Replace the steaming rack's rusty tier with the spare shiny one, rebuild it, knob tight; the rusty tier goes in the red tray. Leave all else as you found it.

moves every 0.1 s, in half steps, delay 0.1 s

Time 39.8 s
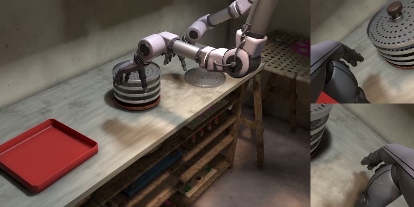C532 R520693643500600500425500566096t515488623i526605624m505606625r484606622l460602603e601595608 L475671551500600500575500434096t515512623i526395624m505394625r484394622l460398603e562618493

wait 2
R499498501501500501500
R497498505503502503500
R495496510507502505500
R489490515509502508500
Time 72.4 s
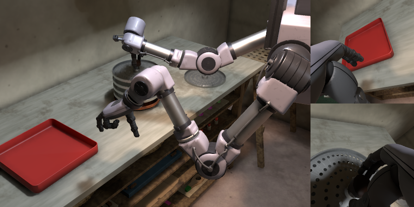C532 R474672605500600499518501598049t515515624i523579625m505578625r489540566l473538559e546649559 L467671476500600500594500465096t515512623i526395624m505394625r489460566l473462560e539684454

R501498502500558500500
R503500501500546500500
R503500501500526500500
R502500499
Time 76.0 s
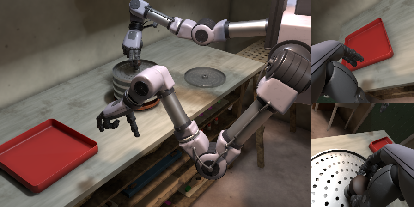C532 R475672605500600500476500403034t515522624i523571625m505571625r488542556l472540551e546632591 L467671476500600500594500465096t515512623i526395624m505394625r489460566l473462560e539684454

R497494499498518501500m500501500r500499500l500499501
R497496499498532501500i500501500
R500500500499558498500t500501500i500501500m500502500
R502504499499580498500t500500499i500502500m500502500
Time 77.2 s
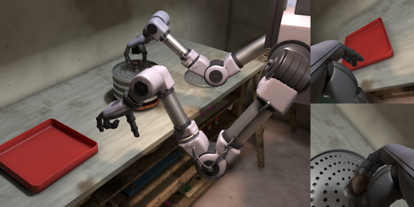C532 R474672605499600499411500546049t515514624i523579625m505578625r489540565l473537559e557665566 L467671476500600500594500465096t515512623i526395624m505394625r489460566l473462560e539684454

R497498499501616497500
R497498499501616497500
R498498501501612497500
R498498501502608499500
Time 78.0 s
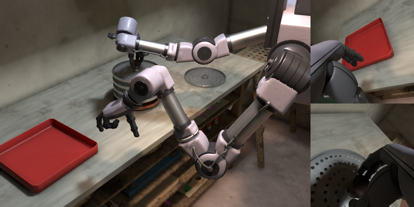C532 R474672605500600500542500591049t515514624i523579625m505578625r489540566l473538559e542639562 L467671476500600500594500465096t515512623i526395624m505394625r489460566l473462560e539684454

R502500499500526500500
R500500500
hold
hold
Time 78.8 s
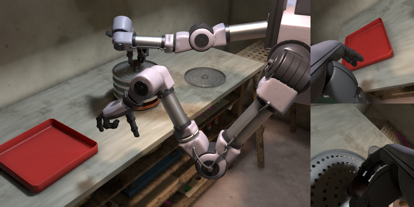C532 R474672606501600500555500584042t515518624i523575625m505575625r489540566l473538559e539627565 L467671476500600500594500465096t515512623i526395624m505394625r489460566l473462560e539684454

R500500500500484500500t500502500i500501500m500501500
R500502500500472500500t501512497i500497499m500498498r500500498l500500499
R499502498498448501500t502524493i499492497m500493496r500500497l500500497
R500500500500426500500t502527492i499488497m500489496
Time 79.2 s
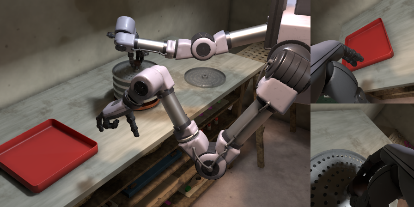C532 R474672605500600500538500592036t515521624i523572625m505572625r489540565l473538559e541635563 L467671476500600500594500465096t515512623i526395624m505394625r489460566l473462560e539684454

R501500502503410501500t501527492i499485496m500485495r500500497
R501500502500396500500m500486496r500500497l500500498
R501500502500390500500i499486497l500500498
R501500502503386501500r500500497l500500498
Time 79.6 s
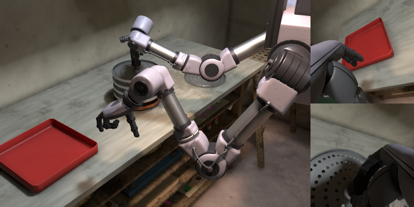C532 R474672605501600499468501595034t515522624i523571625m505571624r489540561l473538556e550655558 L467671476500600500594500465096t515512623i526395624m505394625r489460566l473462560e539684453

R501500502501388502500l500501498
R501500502500386500500
R501500502500384500500r500501498l500501498
R501500502500384500500
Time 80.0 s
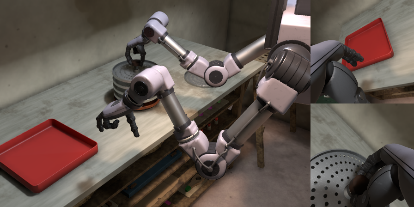C532 R474672605501600500408500539034t515522624i523571625m505571625r489540559l473538553e556665563 L467671476500600500594500465096t515512623i526395624m505394625r489460566l473462560e539684453

R498498501500384500500
R498498501498384501500t501527492r500501498l500501499
R498496501497386499500
R498496501497384499500
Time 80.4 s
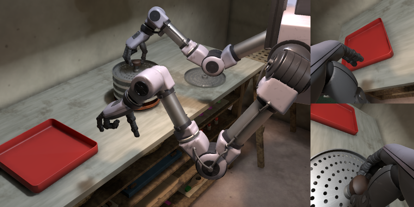C532 R474672605500600501411501455034t515522624i523571625m505571625r488542556l472539552e557661581 L467671476500600500594500465096t515512623i526395624m505394625r489460566l473462560e539684453

R498494501496396501500
R500492500496418501500
R498492501498434501500
R497492499499452498500
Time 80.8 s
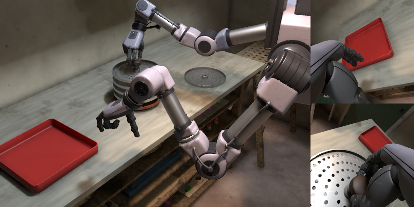C532 R475671605500600500462500407034t515522624i523571625m505571625r488542556l472540551e549643591 L467671476500600500594500465096t515512623i526395624m505394625r489460566l473462560e539684454

R497492499500478500500
hold
hold
Rt501526492i499487497r500501500l500501499
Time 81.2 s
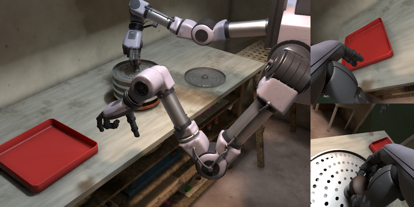C532 R475671605500600500477500403034t515522624i523571625m505571625r488542556l472540551e546631592 L467671476500600500594500465096t515512623i526395624m505394625r489460566l473462560e539684454

R497494499500504500500t500513497i500494498m500494498
R497496499500510500500t501500500i500501500m500499500r500499500l500499500
R497496499500520500500t500499500m500501500r500499500l500499501
R498496501500532500500i500501500
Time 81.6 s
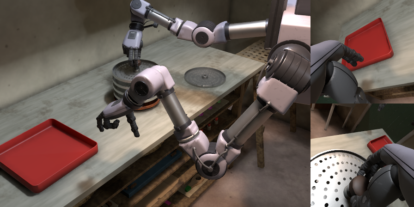C532 R474671605500600500472500404037t515519624i523571625m505572625r488542556l472540551e546634591 L467671476500600500594500465096t515512623i526395624m505394625r489460566l473462560e539684454

R500502500500556500500t500501500i500501500m500502500
R500504500498578501500t500500499i500501500m500502500
R502504499498592501500t500495500i500505500m500505500r500500501l500500501
R500504500499606498500t501494500i501506500m500506500r500499505l500499504
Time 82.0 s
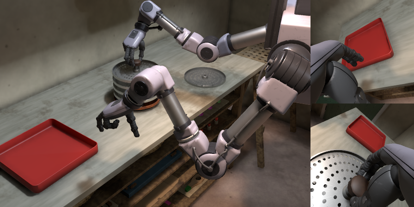C532 R474671605500600500431500428040t515518624i523573625m505574625r488542556l472539552e552650589 L467671476500600500594500465096t515512623i526395624m505394625r489460566l473462560e539684453

R499504498499612498500t501496500r500498507l500499505
R497502499500614500500t500499500i500502500m500502500r500499507l500499505
R500502500500614500500t500501500r500500505l500499504
R501502502502614499500r500500503
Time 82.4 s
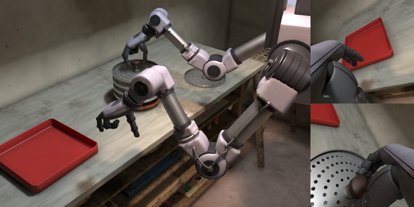C532 R474671605500600499400500504050t515514624i523579625m505579625r489540563l473538557e557664575 L467671476500600500594500465096t515512623i526395624m505394625r489460566l473462560e539684454

R498500501502614499500r500500502
R497500499502616499500l500500501
R499500498501614497500r500500501
R500500500501616497500
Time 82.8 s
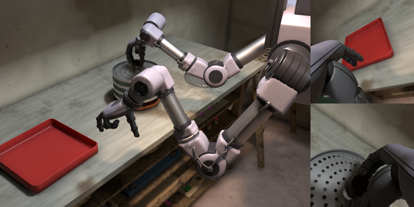C532 R474672605499600499439501579049t515515624i523579625m505579625r489540566l473538559e555663559 L467671476500600500594500465096t515512623i526395624m505394625r489460566l473462560e539684454

R498498501501612497500
R498500501501608497500
R500500500501596497500
R500498500502576499500
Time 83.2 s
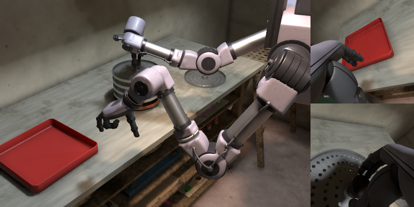C532 R474672605500600499517501599049t515515624i523579625m505579625r489540566l473538560e546649559 L467671476500600500594500465096t515512623i526395624m505394625r489460566l473462560e539684454

R501498502500560500500
R501500502500546500500
R503500501500526500500
R502500499
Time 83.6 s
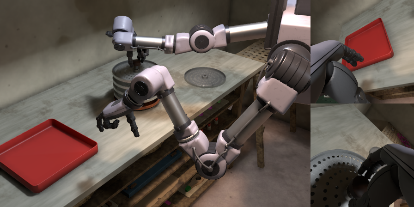C532 R474671606500600501555499583049t515515624i523579625m505579625r489540566l473538560e539628564 L467671476500600500594500465096t515512623i526395624m505394625r489460566l473462560e539684454

hold
hold
Rt500503500i500498500m500498500
R500500500500496500500t500506500i499494500m500494500
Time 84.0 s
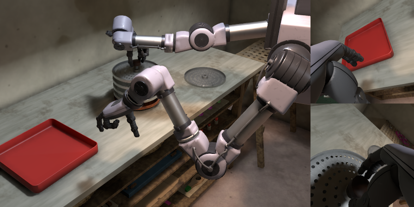C532 R474671606500600500556500583049t515515624i523579625m505579625r489540566l473538560e539626565 L467671476500600500594500465096t515512623i526395624m505394625r489460566l473462560e539684453

R500500500500492500500t500509500i499491500m500491500
R499500498500490500500t500511500i499489500m500489500
R500500500500484500500t500502500i500501500m500501500
R500502500500472500500t500511498i500498499m500498498r500500498l500500498
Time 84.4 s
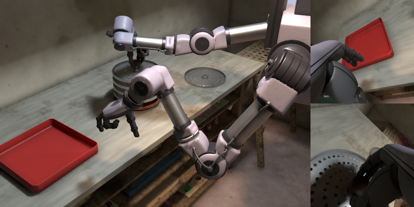C532 R474671605500600500551500586036t515520625i523571626m505571626r489540566l473538560e540630564 L467671476500600500594500465096t515512623i526395624m505394625r489460566l473462560e539684453

R499502498500446500500t501522494i500493497m500494496r500500497
R500500500500422500500t502527492i499489497m500489496l500500497
R501500502500406500500i499488497r500500497
R501500502502394499500t502527492i499485497m500486496r500500497l500500498
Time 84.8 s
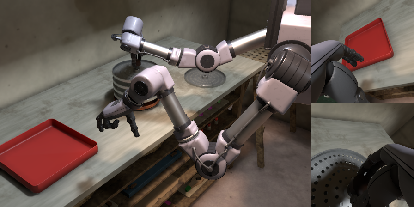C532 R474672605500600499507501600034t516523624i523572625m505572624r489540563l473538557e545647560 L467671476500600500594500465096t515512623i526395624m505394625r489460566l473462560e539684453

R501500502503388501500l500500498
R501500502500386500500r500500497l500500498
R501500502500388500500l500500498
R501500502501388502500
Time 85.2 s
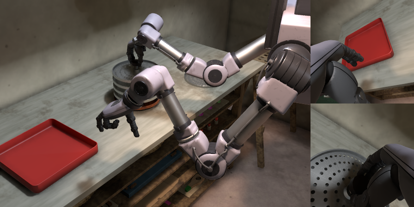C532 R474671605501600499430501572034t516522624i523571625m505571625r489540560l473538555e554662558 L467671476500600500594500465096t515512623i526395624m505394625r489460566l473462560e539684453

R501500502501386502500t501527492r500501498l500501498
R499500503500384500500
R498498501500384500500
R498498501498386501500r500501498l500501499
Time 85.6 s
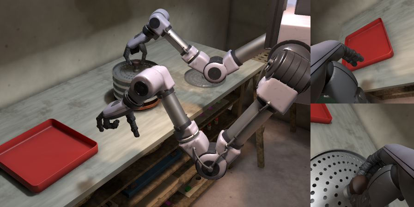C532 R474671605500600501400500494034t516522624i523571625m505571625r488541557l473539553e557665572 L467671476500600500594500465096t515512623i526395624m505394625r489460566l473462560e539684453

R498496501497386499500
R498496501497386499500
R500494500498400501500r500501500l500501499
R500492500498418501500
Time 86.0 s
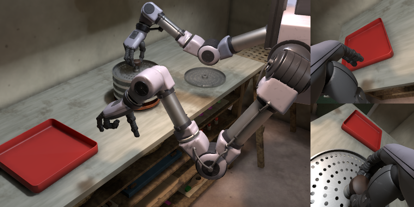C532 R474671605500600501439501421034t516522624i523571625m505571625r488542556l472539552e553652588 L467671476500600500594500465096t515512623i526395624m505394625r489460566l473462560e539684453

R498492501497432499500
R498492501497454499500
R499492498500482500500
R499492498501496502500
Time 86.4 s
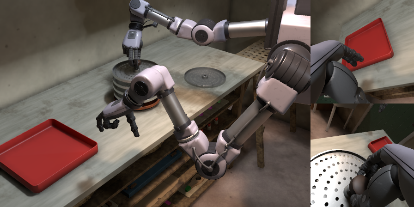C532 R475671605501600500476500403034t515522624i523571625m505571625r488543556l472540551e546632592 L467671476500600500594500465096t515512623i526395624m505394625r489460566l473462560e539684454

hold
Rt502525492i499488497m500488496
R497494499500504500500t501512498i500495499m500495499
R497496499500508500500t500499500i500501500m500499500
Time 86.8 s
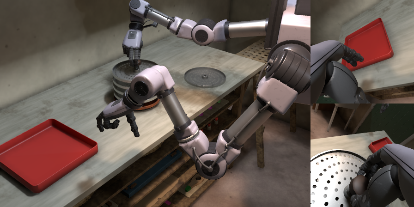C532 R475671605500600500477500403034t515521624i523571625m505571625r488543556l472540551e546632592 L467671476500600500594500465096t515512623i526395624m505394625r489460566l473462560e539684454

R498496501500516500500m500501500
R498498501500526500500i500501500
R500502500500548500500t500501500i500501500m500501500
R500504500500572500500t500499500i500502500m500502500
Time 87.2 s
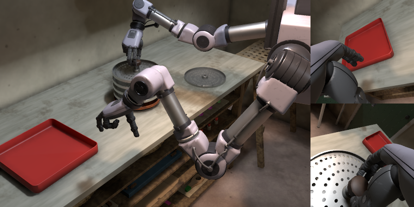C532 R474670605500600500461500408038t514519625i523573625m505572625r488543556l472540551e548638591 L467671476500600500594500465096t515512623i526395624m505394625r489460566l473462560e539684453

R502504499498590501500t501495500i501506500m500506500r500499501l500499501
R500504500498604501500t501493500i501507500m500507500r500499505l500499504
R500502500500610500500t501496500i500504500m500504500r500499505l501498505
R499502498500614500500t500499500r500499505l501498506
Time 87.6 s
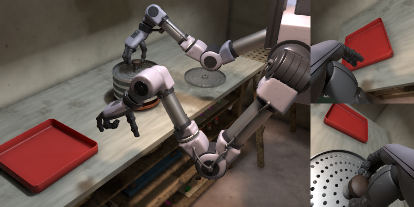C532 R474671605500600500411500455050t515514625i523579625m505578625r488542559l473539553e555657585 L467671476500600500594500465096t515512623i526395624m505394625r489460566l473462560e539684453

R498502501500616500500t500501500r500499505l500499504
R498502501499616498500r500499504l500500503
R498500501501614497500t500501500r500499503l500500502
R500500500502616499500
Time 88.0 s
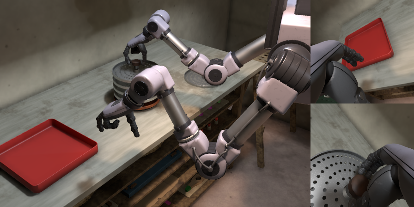C532 R474671605500600498408501539050t515514625i523579625m505579625r489540565l473538559e557665568 L467671476500600500594500465096t515512623i526395624m505394625r489460566l473462560e539684454

R500500500502616499500r500500501
R497502499501614497500
R497500499501616497500
R498498501501610497500
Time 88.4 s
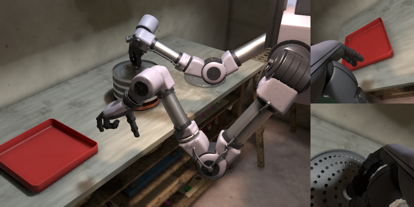C532 R474672605499600499472501596049t515514625i523579625m505579625r489540566l473538559e552659557 L467671476500600500594500465096t515512623i526395624m505394625r489460566l473462560e539684454

R500498500501600497500
R501498502502584499500
R501498502500564500500
R502500499498550501500
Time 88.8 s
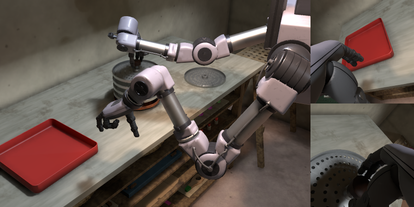C532 R474671606500600500540500592049t515515625i523579625m505579625r489540566l473538559e543640562 L467671476500600500594500465096t515512623i526395624m505394625r489460566l473462560e539684454

R502500499500532500500
hold
hold
hold
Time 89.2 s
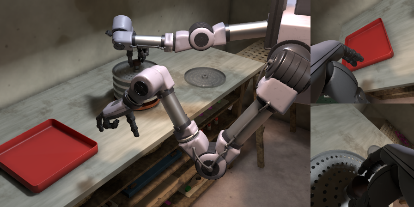C532 R474671606500600500557500582049t515515625i523579625m505579625r489540566l473538559e539626565 L467671476500600500594500465096t515512623i526395624m505394625r489460566l473462560e539684454

R500500500500498500500t500502500i500499500m500499500
R500500500500496500500t500505500i500495500m500495500
R500500500500492500500t500508500i499492500m500492500
R500500500500490500500t500510500i499490500m500490500
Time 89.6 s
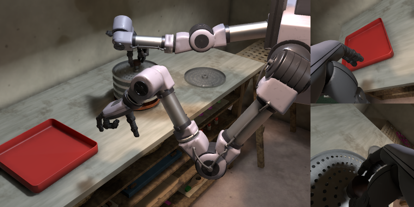C532 R474671606500600500555500584044t515517625i523576625m505576625r489540566l473538559e539628565 L467671476500600500594500465096t515512623i526395624m505394625r489460566l473462560e539684454

R500500500500484500500t500502500i500499500m500499500
R500500500500472500500t500510497i500498499m500498498r500500498l500500499
R498502501500448500500t501522494i500493498m500493497r500500497l500500497
R500500500500426500500t502528492i499488497m500489496
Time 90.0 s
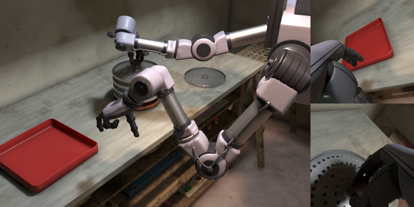C532 R474671605500600500539500592036t516520624i523572625m505572625r489540565l473538559e541636563 L467671476500600500594500465096t515512623i526395624m505394625r489460566l473462560e539684453

R501500502500408500500r500500497
R501500502502398499500t502528492i499486497m500486496r500500497l500500498
R501500502502390499500l500500498
R501500502500388500500r500500497l500500498
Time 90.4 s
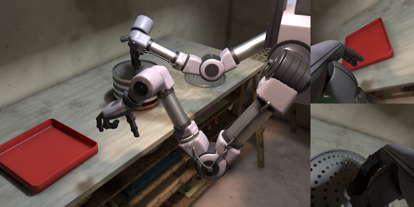C532 R474671605500600499469501595034t516522624i523571625m505571625r489540561l473538556e550655557 L467671476500600500594500465096t515512623i526395624m505394625r489460566l473462560e539684453

R501500502501384502500l500500498
R501500502501386502500
R501500502500386500500r500501498l500501498
R501500502500386500500
